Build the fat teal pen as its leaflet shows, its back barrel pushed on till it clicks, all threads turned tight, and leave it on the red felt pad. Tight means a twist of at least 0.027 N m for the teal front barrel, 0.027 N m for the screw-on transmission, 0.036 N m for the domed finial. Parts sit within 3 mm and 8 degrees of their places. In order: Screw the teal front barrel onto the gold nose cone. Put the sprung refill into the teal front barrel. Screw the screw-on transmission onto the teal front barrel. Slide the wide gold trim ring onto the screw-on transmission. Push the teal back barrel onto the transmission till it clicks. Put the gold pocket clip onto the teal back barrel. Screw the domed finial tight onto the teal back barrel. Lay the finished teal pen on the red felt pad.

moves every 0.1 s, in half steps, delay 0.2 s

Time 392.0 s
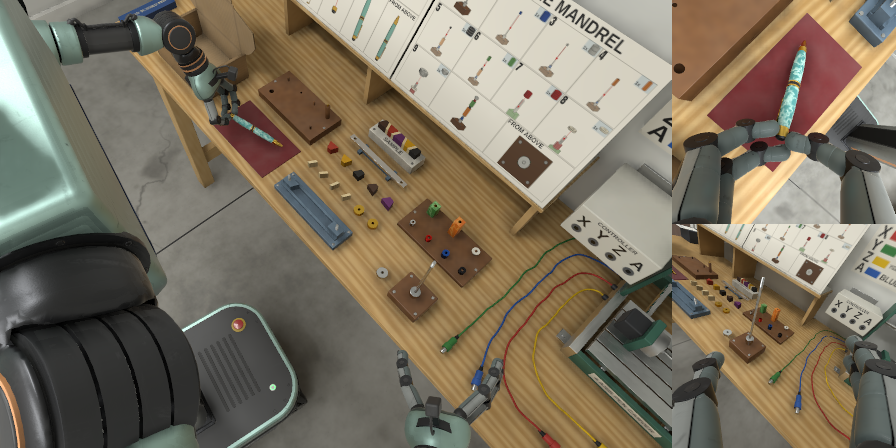C564 R554684279534536587590462480126t500425646i512574647m488574647e485615188 L447723429534593486483491402000t500510630i512487632m488499627e368640394

L494526500502500502500
L496522502
L496518502
L496510500
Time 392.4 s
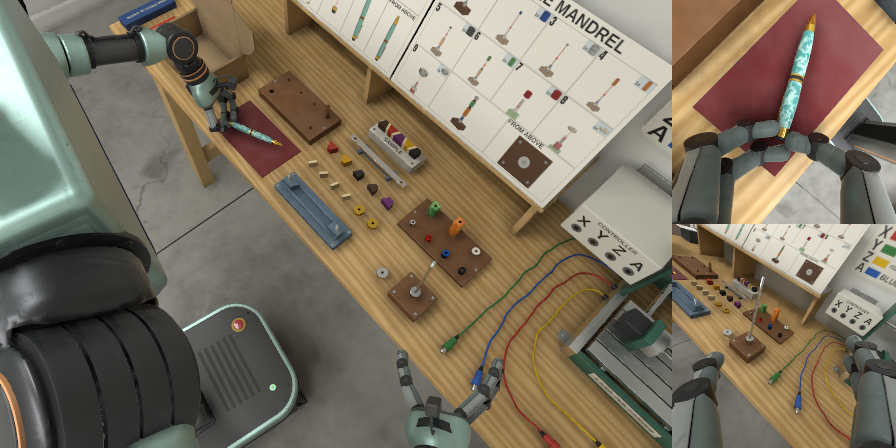C564 R554684279534536587590462480126t500425646i512574647m488574647e485615188 L446729430532594487483492402000t500510630i512488632m488499627e370642392

L498504500
hold
hold
L498500500t500494497i500510495
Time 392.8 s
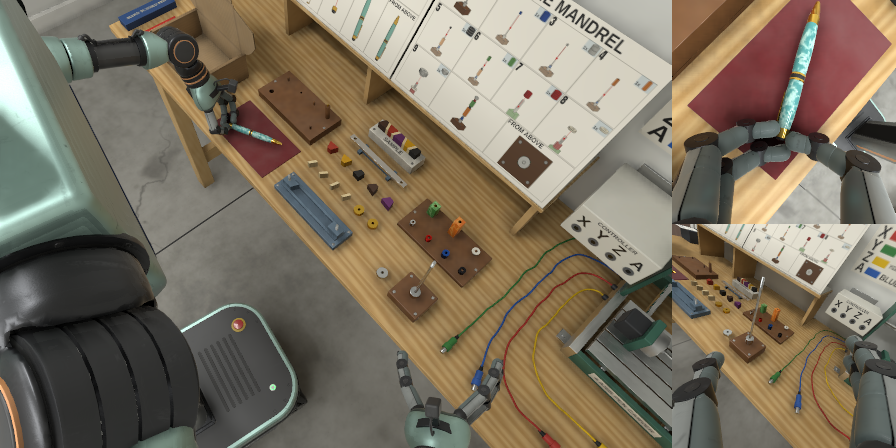C564 R554684279534536587590462480126t500425646i512574647m488574647e485615188 L446730430532594487483492402000t500510630i512488632m488499627e371643392

Lt500498499i500504498
Lt500501500i500499500m500499500
L498498500t500502500i500498500m500497500
Lt500504499i500496500m500496500
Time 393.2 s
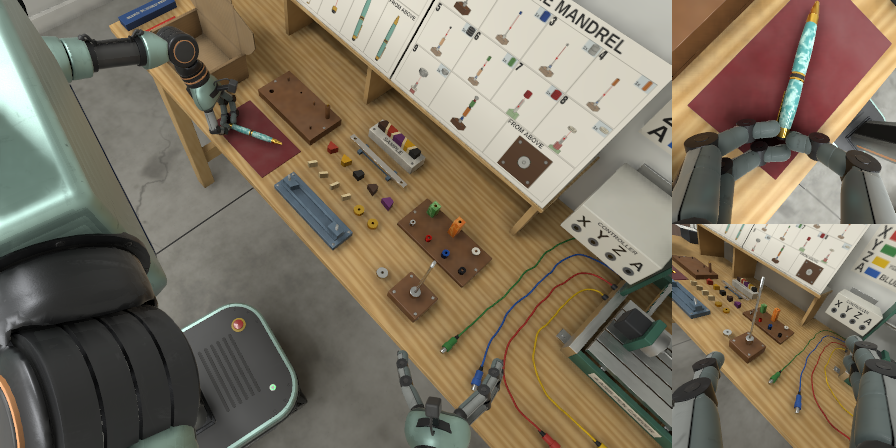C564 R554684279534536587590462480126t500425646i512574647m488574647e485615188 L446730430532594487483492402000t500511630i512488632m488499627e371643392

Lt500505500i500494500m500492501
Lt500507499i500494499m500487502
Li500497499m500488502
Lm500491502
